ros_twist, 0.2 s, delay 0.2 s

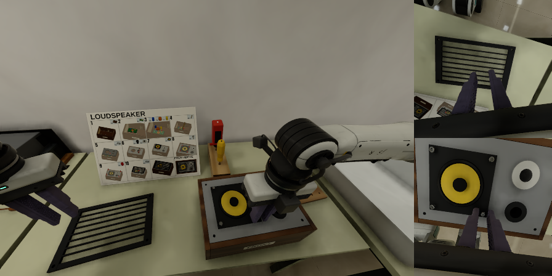R 278 -184 911, 0 2 -100, -4 -100 -2, 18. L 360 299 951, 0 0 -100, -33 95 0, 24. Base. Camera 154 -17 1308, 76 -15 -63, -19 -98 0

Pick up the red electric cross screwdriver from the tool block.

right_twist: {linear: {x: 0.123, y: 0.010, z: 0.094}, angular: {x: -0.04, y: 0.00, z: 0.00}}
right_gripper: {position: 0.058}
left_twist: {linear: {x: 0.000, y: 0.000, z: 0.000}, angular: {x: 0.00, y: 0.00, z: 0.00}}
left_gripper: {position: 0.024}
cmd_vel: {linear: {x: 0.000, y: 0.000}, angular: {z: 0.00}}
